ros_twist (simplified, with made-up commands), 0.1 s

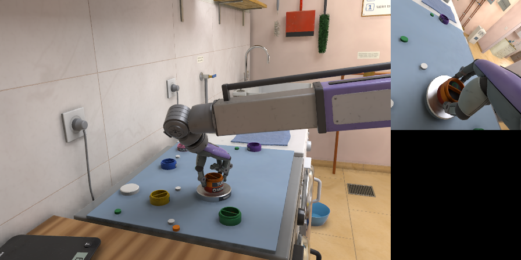R 660 121 907, -1 -1 -100, -33 -95 1, 48, tips 16 15 122, 25 79 123, 5 79 122, -8 29 64, -17 31 57. Base. Camera 188 813 1307, 58 -76 -28, -80 -60 -4

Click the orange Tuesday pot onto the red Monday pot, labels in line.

twist: {linear: {x: 0.001, y: -0.003, z: 0.012}, angular: {x: 0.00, y: 0.00, z: 0.00}}
gripper: {position: 0.033}
thumb: {thumb_x: 0.000, thumb_y: 0.000, thumb_z: 0.000}
index: {index_x: 0.000, index_y: 0.000, index_z: 0.000}
middle: {middle_x: 0.000, middle_y: 0.000, middle_z: 0.000}
ring: {ring_x: 0.000, ring_y: 0.000, ring_z: 0.000}
little: {little_x: 0.000, little_y: 0.000, little_z: 0.000}
cmd_vel: {linear: {x: 0.000, y: 0.000}, angular: {z: 0.00}}
